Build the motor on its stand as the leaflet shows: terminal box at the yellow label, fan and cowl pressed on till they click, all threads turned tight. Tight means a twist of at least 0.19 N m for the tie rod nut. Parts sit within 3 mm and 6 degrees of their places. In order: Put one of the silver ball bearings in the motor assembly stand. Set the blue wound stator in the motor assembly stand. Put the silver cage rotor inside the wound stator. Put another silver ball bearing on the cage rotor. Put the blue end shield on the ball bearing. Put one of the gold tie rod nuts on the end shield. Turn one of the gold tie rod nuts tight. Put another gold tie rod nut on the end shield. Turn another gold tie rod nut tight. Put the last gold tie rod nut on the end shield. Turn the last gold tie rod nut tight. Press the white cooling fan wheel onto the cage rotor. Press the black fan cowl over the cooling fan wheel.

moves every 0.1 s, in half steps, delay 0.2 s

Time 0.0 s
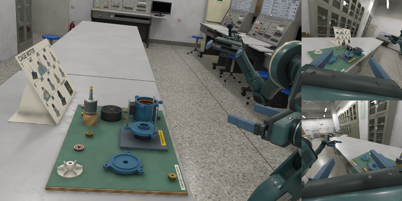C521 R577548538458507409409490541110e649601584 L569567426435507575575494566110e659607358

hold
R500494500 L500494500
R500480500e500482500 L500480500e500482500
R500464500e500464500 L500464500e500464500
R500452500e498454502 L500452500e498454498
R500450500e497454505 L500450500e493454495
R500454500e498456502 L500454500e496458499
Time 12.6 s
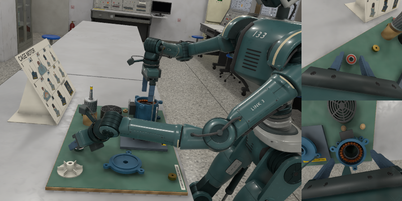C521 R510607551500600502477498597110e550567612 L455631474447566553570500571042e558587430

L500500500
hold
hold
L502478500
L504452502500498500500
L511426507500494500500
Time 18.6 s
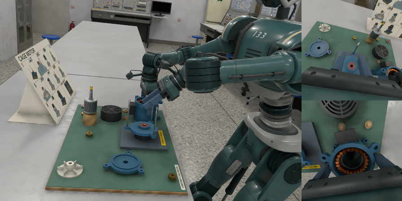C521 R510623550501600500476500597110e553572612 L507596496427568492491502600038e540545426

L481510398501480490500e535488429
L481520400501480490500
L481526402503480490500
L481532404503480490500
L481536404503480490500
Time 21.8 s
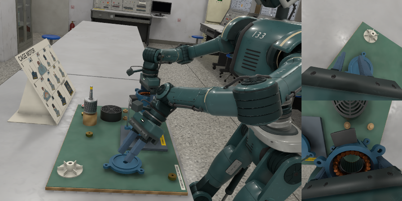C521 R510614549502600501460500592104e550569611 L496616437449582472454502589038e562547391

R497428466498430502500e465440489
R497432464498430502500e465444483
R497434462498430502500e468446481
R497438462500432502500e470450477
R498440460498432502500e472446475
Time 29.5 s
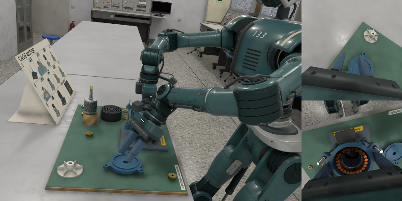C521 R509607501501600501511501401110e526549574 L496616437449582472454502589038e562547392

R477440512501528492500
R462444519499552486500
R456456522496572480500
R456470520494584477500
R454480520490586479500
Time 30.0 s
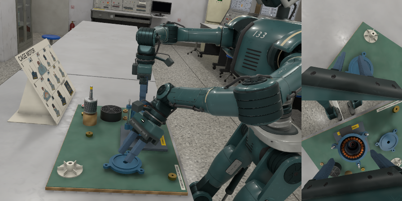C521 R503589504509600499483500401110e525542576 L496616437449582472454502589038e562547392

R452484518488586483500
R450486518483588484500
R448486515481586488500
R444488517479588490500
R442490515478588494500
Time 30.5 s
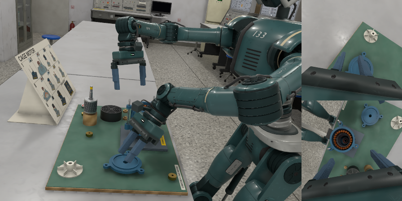C521 R492585509518596478421501438110e526543581 L496616437449582472454502589038e562547392

R440492517478588498500
R438492518476586502500
R436494522475586506500
R436494524479588510500
R435498526481588512500
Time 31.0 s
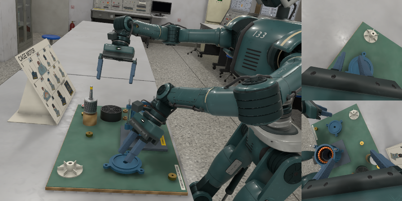C521 R476582513493588453401500516110e531546593 L496616437449582472454502589038e562547391

R435502528483586514500
R439510531487572515500
R445520527491554513500
R464526519493532507500
R483526510498514504500
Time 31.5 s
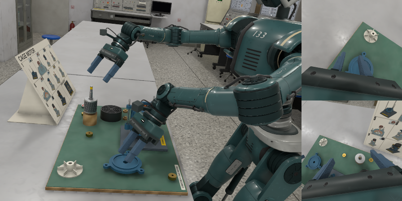C521 R458582520448577463442499581110e534549599 L496616437449582472454502589038e562547392

R495516506
hold
hold
R500508500500500500460
R498516500500500500460
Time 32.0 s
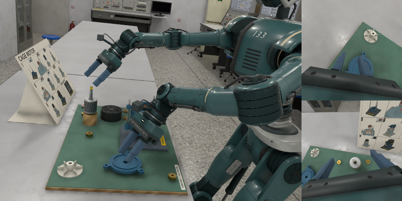C521 R453587523439574470455499589110e534552598 L496616437449582472454502589038e562547392

R498518500500500498460
R500520500500500500460
R500528500500500500460
R500534500500500500460
R500528500500500500462
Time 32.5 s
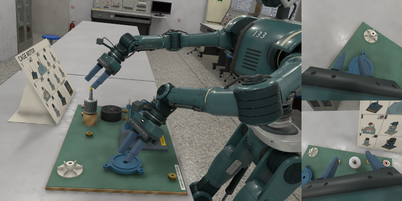C521 R453592523440574470455499589078e534553597 L496616437449582472454502589038e562547392

R500522500
R500510500
hold
R500500500
hold
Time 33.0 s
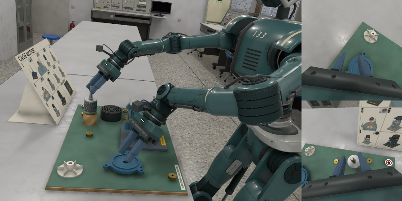C521 R453598523440574470455499589035e535556597 L496616437449582472454502589038e562547392

R500500500500500500465
hold
hold
hold
hold
hold
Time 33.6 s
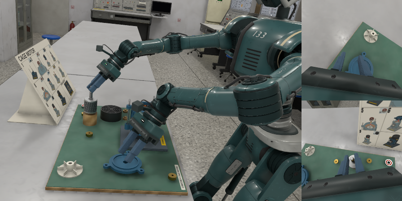C521 R453598523440574470455499589013e535556597 L496616437449582472454502589038e562547392

hold
hold
R500478500e496480504
R500452500e494472503
R500422498e494468503
R506406497e495466506
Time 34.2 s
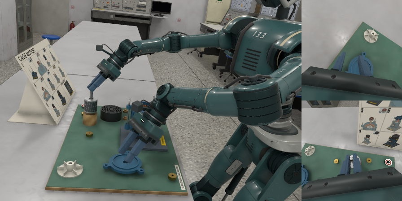C521 R453596523440575470455499589009e535555597 L495616437450582472454502589038e562547391

R523406490e497466508
R544414482e499464510
R565426472e501470510
R577438467e501474508
R586448462
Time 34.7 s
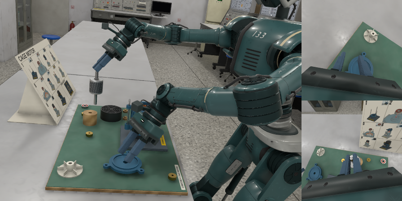C521 R461573520440575471455499589009e534545599 L496616437449582472454502589038e562547391

R590456460
R594462458500498500500
R596468459
R596474459
R596480459
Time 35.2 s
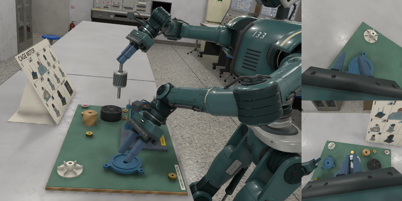C521 R483563511440575471454498589009e533541599 L496616437449582472454502589038e562547391

R588492462
R575508467e486494473
R548532478
R523552490
R508566497
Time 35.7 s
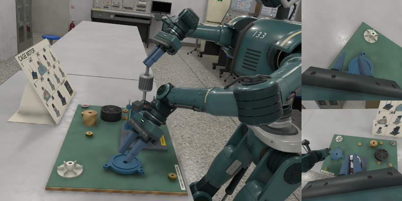C521 R506563501440574470454498589009e529539590 L496616437449582472454502589038e562547391

R502564500
R504550500500498500500
R504532502
R502514502
hold
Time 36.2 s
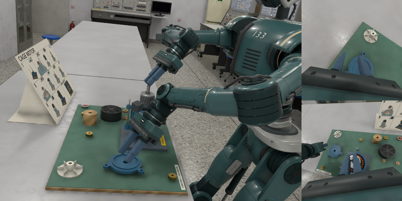C521 R507579501440574470454498589009e531548591 L496616437449582472454502589038e562547391

R502494500
hold
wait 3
R502494500
hold
hold
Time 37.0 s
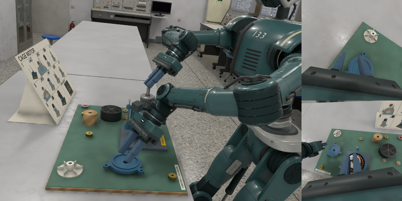C521 R507579501440574470454498589009e531548592 L496616437449582472454502589038e562547391

hold
R502502498
R502510498
R502510500
R500506500
R500504500
R502504500
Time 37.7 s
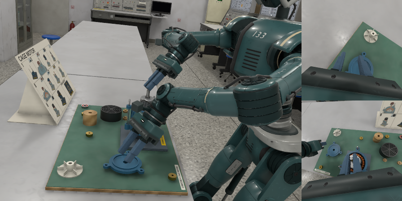C521 R507582500440574470454498589009e531550591 L496616437449582472454502589038e562547391

R502502500
R502502500
hold
hold
hold
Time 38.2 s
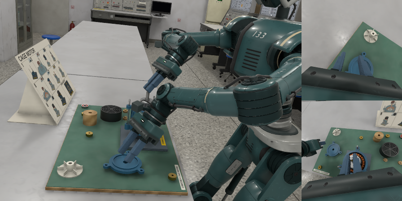C521 R507584500440574470454498589009e531551591 L496616437449582472454502589038e562547391

R502514500
R502532500e504512502
R502538502
R502532500
R502524500
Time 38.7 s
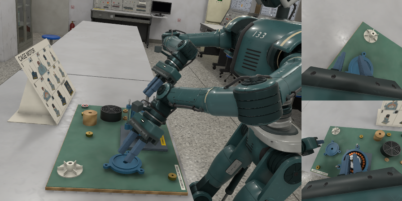C521 R507590500440574470454498589009e532553592 L496616437449582472454502589038e562547391

R502514500
hold
R502498500
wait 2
R500500500500500500527
hold
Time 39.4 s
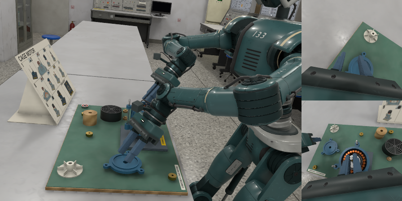C521 R507594500440574470454498589009e532556592 L496616437449582472454502589038e562547391

R502502500
hold
hold
hold
hold
